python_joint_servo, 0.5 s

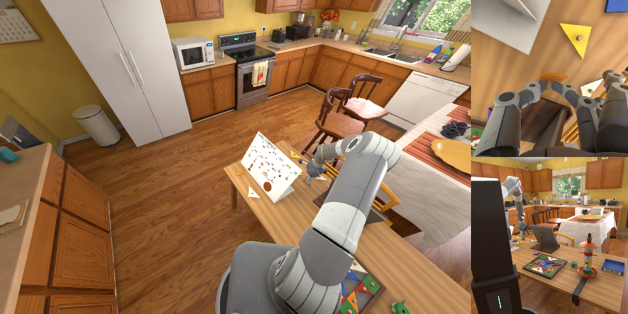R joints 33 62 15 81 -34 42 9, 655 -259 114, 6 -3 -100, 88 -46 7, 7, tips 0 -17 176, 30 105 171, 0 13 178, -30 105 171. Torso joints 874. Base. Camera 18 165 1001, 66 7 -75, 11 -99 0
arm.servo_j([0.581, 1.078, 0.261, 1.420, -0.593, 0.730, 0.156])
arm.gripper.move(0.007)
arm.move_thumb(0.000, -0.017, 0.176)
arm.move_index(0.030, 0.105, 0.171)
arm.move_middle(0.000, 0.013, 0.178)
arm.move_ring(-0.030, 0.105, 0.171)
torso.move(0.874)
base.move(0.000, 0.000, 0.000)

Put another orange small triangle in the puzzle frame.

arm.servo_j([0.864, 0.777, 0.436, 1.792, -0.665, 0.724, -0.296])
arm.gripper.move(0.000)
arm.move_thumb(0.000, -0.007, 0.172)
arm.move_index(0.030, 0.097, 0.176)
arm.move_middle(0.000, -0.003, 0.171)
arm.move_ring(-0.030, 0.096, 0.175)
torso.move(0.875)
